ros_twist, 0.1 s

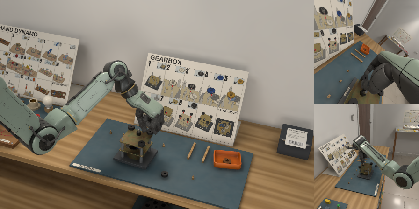R 554 -386 981, 1 -1 -100, -5 -100 1, 9, tips 20 37 148, 21 77 149, 9 54 76, -13 52 68. Camera -777 -712 1944, 83 19 -53, 25 -97 4

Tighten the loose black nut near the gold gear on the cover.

twist: {linear: {x: -0.001, y: -0.008, z: -0.009}, angular: {x: 0.00, y: 0.01, z: -1.39}}
gripper: {position: 0.000}
thumb: {thumb_x: -0.001, thumb_y: -0.021, thumb_z: 0.016}
index: {index_x: -0.006, index_y: 0.029, index_z: 0.015}
middle: {middle_x: 0.000, middle_y: 0.000, middle_z: 0.000}
ring: {ring_x: 0.000, ring_y: 0.000, ring_z: 0.000}
